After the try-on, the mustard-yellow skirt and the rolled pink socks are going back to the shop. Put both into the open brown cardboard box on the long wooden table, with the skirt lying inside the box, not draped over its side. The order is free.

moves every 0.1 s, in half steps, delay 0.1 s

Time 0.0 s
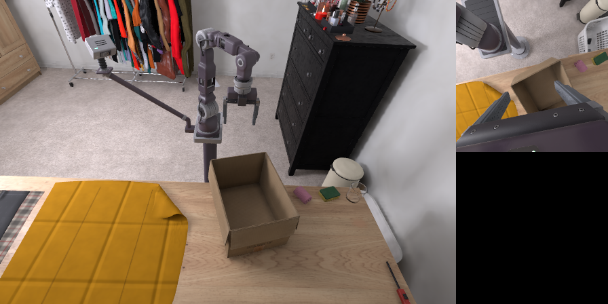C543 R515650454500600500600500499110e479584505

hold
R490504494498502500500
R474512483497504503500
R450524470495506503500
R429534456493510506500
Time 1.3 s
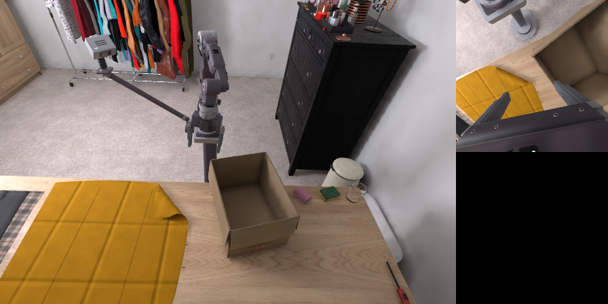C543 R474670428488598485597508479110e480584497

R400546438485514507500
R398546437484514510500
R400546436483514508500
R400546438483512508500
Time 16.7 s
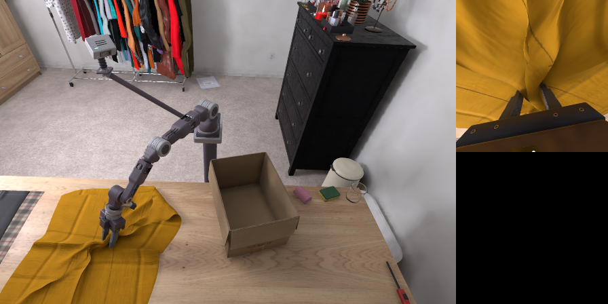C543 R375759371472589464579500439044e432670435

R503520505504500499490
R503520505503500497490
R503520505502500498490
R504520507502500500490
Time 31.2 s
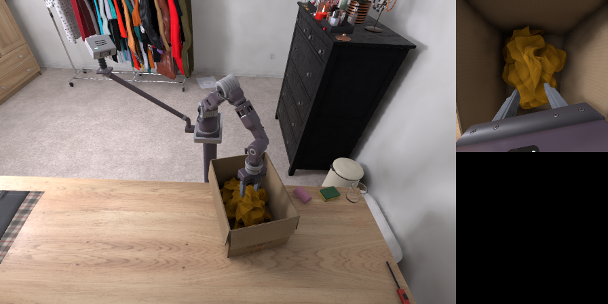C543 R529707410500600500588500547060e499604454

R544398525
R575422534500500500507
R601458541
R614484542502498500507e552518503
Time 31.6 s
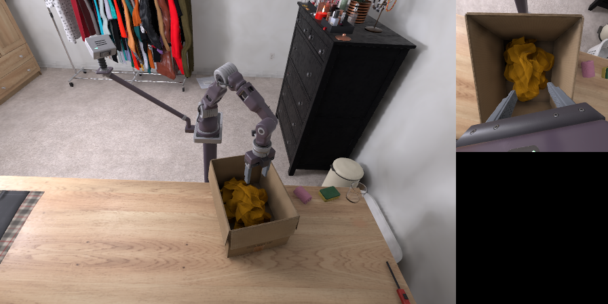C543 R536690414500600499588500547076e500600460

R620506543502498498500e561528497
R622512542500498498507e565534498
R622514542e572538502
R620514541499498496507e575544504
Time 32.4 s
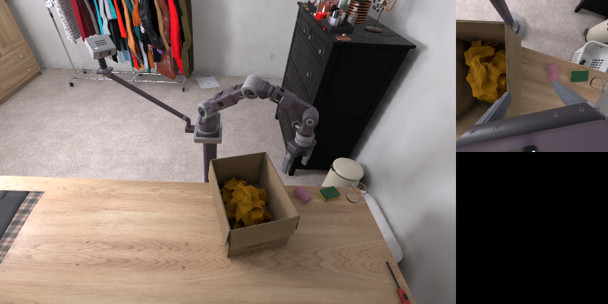C543 R584693431501600499587499549103e531618463

R595562530
R582578527
R562592519500498498500e548580502
R546600514e534572497
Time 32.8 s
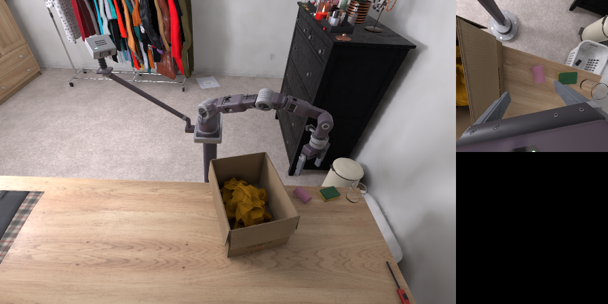C543 R599703437502600499587499548108e542630465

R528604508e521560491
R517606504
R508604500
R504598499
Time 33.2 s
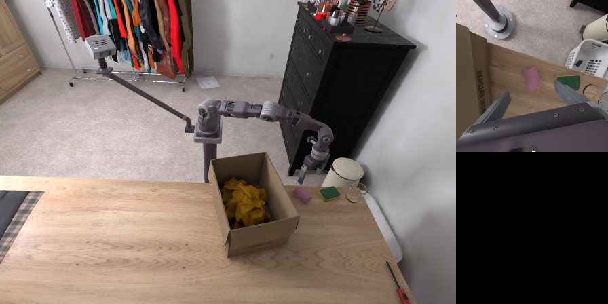C543 R606722439502600499587499549108e548643465

R500580498
R500556500
R500530498
hold
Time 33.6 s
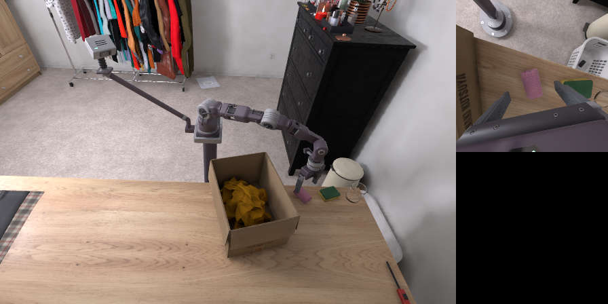C543 R606739439502600499587498549108e550652464

hold
hold
R502514500
R502530500500498498500
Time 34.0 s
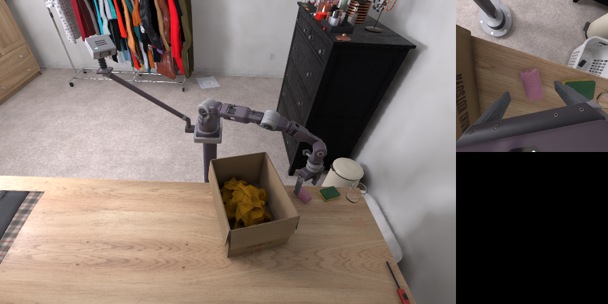C543 R606740439503600499587498549108e550653464

R500548498
R497556497498498498500
R499560496498498498500e500540492
R500558498500498498497e501542494
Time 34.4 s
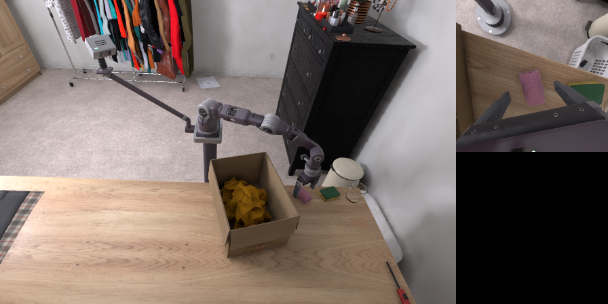C543 R606749438504600498586498550108e551657463

R501550496500498498500e501538496
R502536498
R500520498
hold
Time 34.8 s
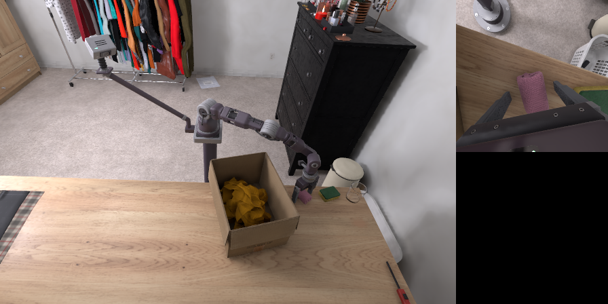C543 R606758438504600498586497551105e551664463

R500502500
R500500500500500500460
R500500500500500500460
R500500500500500500460
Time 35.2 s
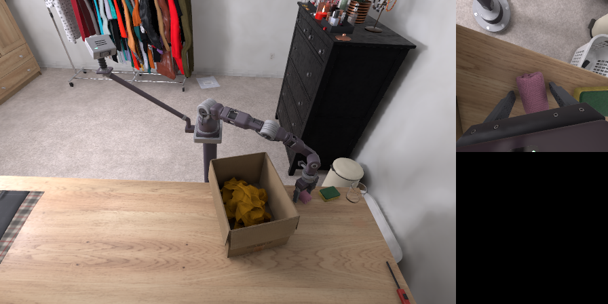C543 R606758438504600498586497551069e551665463

R500500500500500500490
R500500500500500500490
R500500500500500500490
R500496500500500500490
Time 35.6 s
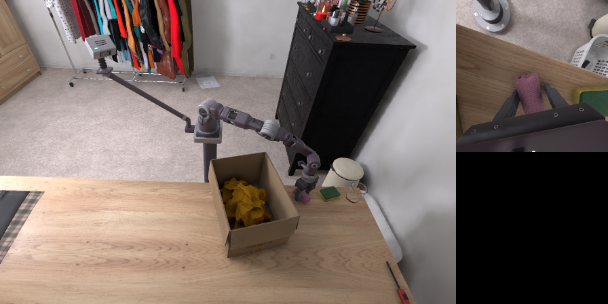C543 R606758438504600498586497551060e551665463

R500480500500500500490
R500456500500500500490
R502426500500500500490
R500404500500500500490
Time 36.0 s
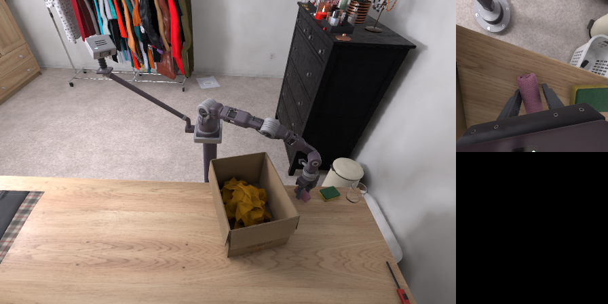C543 R606751438505600498586497551048e550659462

R500394500500500500490
R500400500
R500420500
R498442500
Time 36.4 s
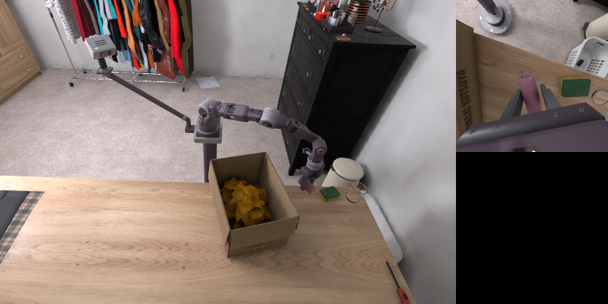C543 R606732438505600497586497551042e548646463

R498470500
R500488500500500500494
hold
hold
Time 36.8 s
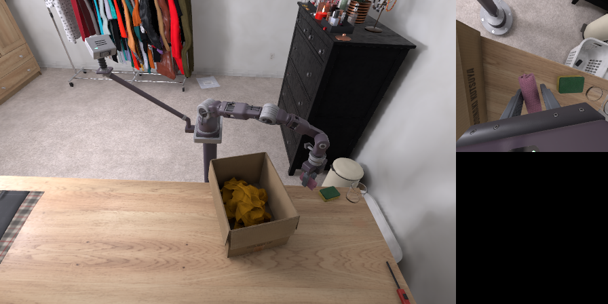C543 R606728438505600497586497551042e547644463

hold
R498482500
R494460499
R483432496
R469416490502500502500
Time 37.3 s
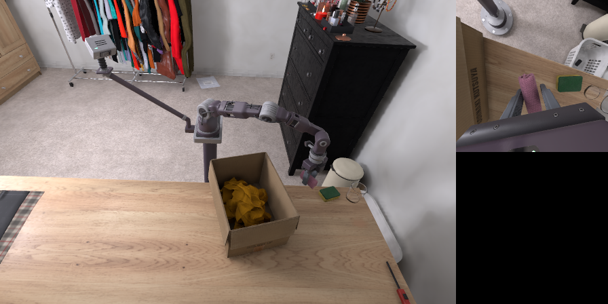C543 R605723438505600497586497551041e546642463

R449408485
R434408482
R421414479500502502500e429416485
R413420476501502504500
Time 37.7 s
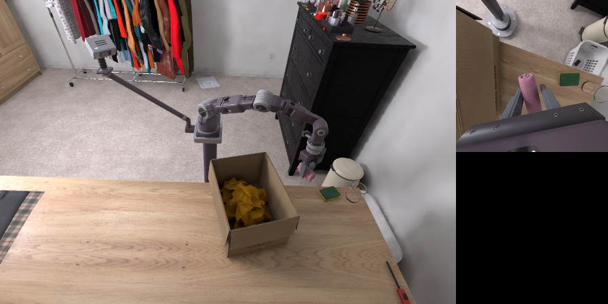C543 R594704434505600498586497551041e534623461

R408426475501502504500
R406430474501502504500
R402436473
R397444472503502503500
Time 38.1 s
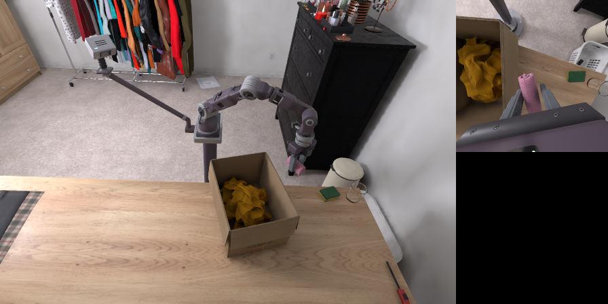C543 R576690429504600498587498550041e520610460

R393450471503502503500
R391458469
R388468468501502504500
R388478468501502504500
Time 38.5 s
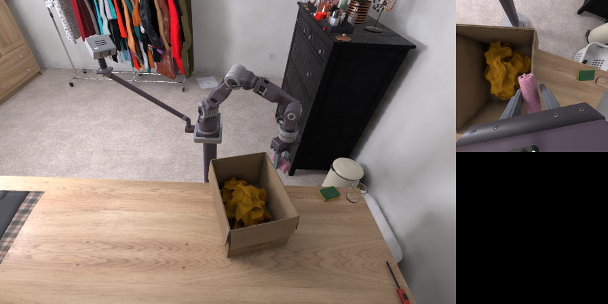C543 R555682423503600499587498549041e505601462

R388490468501502504500
R392506467501502504500
R403532470
R423556474501502504500e467504479
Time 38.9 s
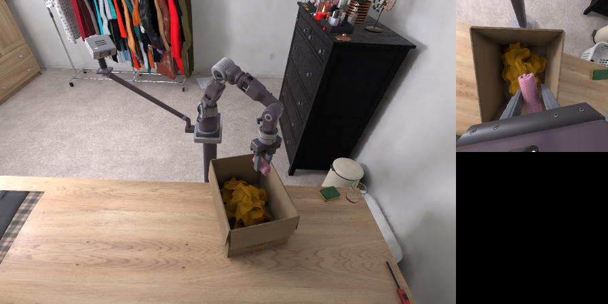C543 R535683417501600500588499548041e495597463

R449574481
R470584486
R488588492
R497588495
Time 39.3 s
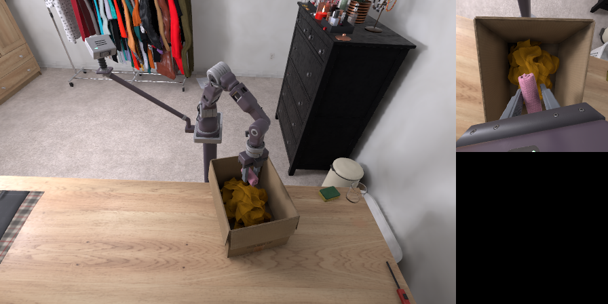C543 R527698414500600500588500547041e493601457

R503584495
R503586495
R503586495
R503586495
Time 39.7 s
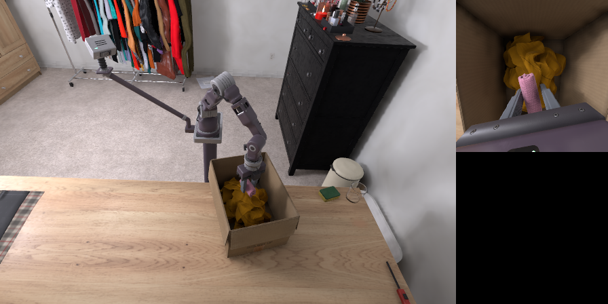C543 R528715413500600500588500547041e498607450

R503584495
R503580497
R501566496
R502550498
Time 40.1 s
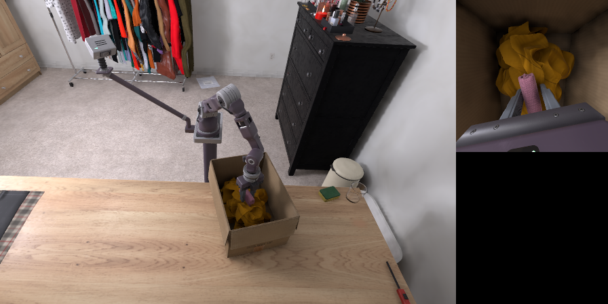C543 R528731413500600500588500547041e503616444

R500526498
R500510500
hold
hold
hold
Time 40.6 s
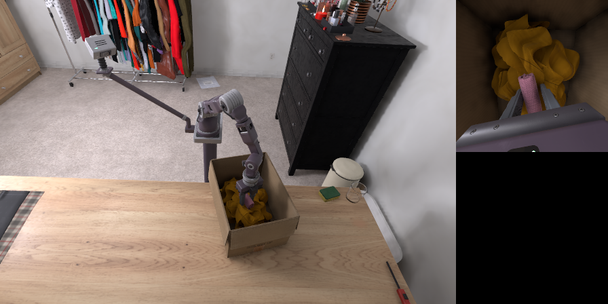C543 R528734413500600500588500547041e504617443

hold
R500500500500500500535
hold
hold
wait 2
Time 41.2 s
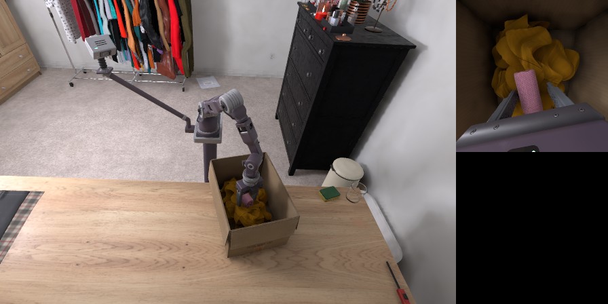C543 R528734413500600500588500547076e504617443

hold
R500498500
R500482500
R500460500500500500503
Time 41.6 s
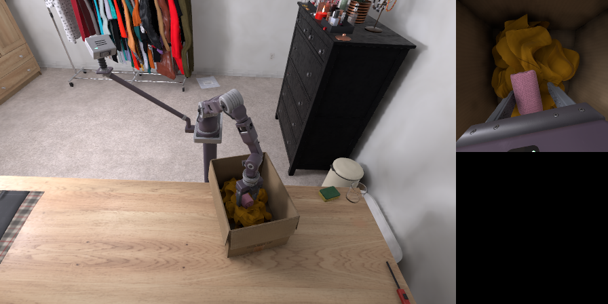C543 R528734413500600500588500547076e504617443

R499432504
R495414507502500500508
R493400514
R490392519500500500507
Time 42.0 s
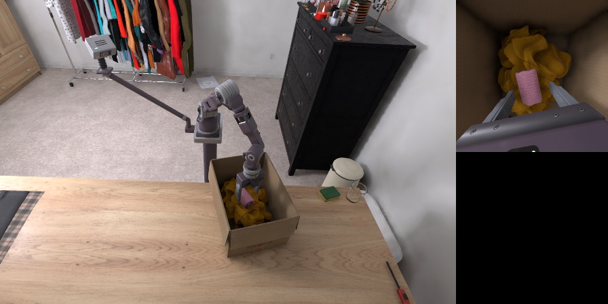C543 R527718414500600500588500547084e498608449

R487388523
R484390528500500502509
R484392530
R483392533502500500507
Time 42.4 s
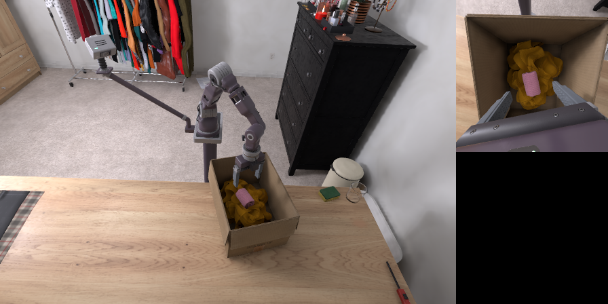C543 R525699418500600499588500547100e493599459

R483400533502500500500
R484412530
R489432523
R491450514
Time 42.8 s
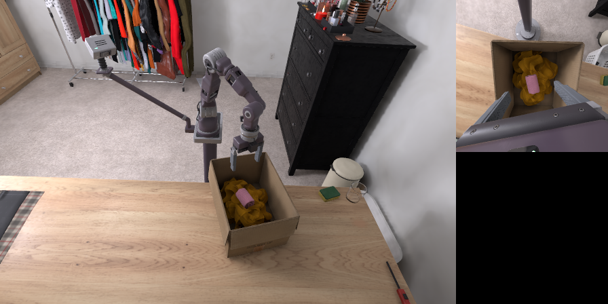C543 R522679425500600499588500547107e488591473

R495474507
R498490502
hold
hold
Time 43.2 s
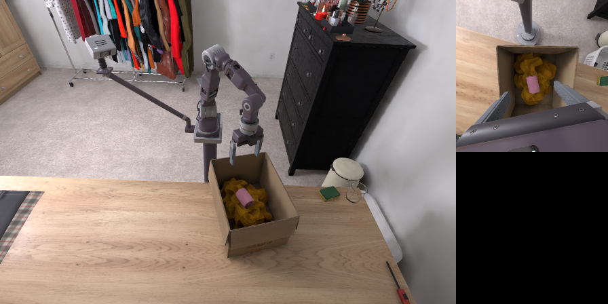C543 R521676425500600500588500547107e487590475

hold
hold
hold
hold
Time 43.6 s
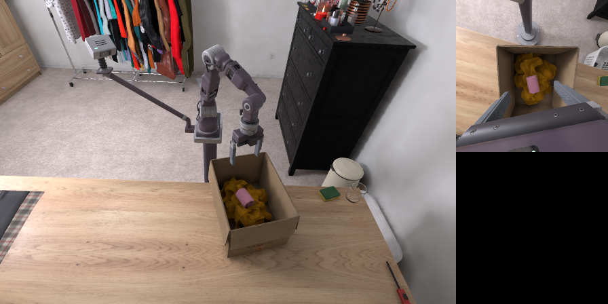C543 R521676425500600500588500547107e487590474

hold
hold
hold
hold
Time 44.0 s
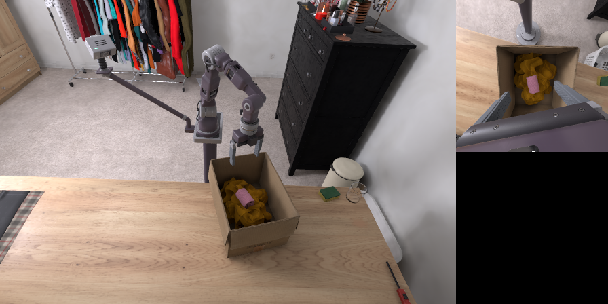C543 R521676425500600500588500547107e487590474

done
